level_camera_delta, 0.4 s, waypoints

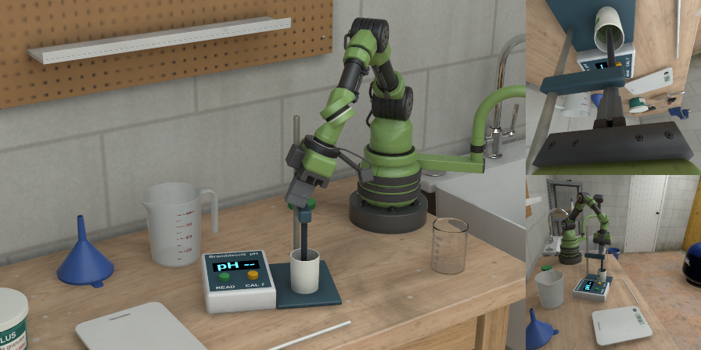R 54 652 1492, -41 91 -7, 16 0 -99, 0. Camera 849, 0 38 93, 100 1 0

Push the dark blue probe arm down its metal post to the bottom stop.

R501505500500500500501
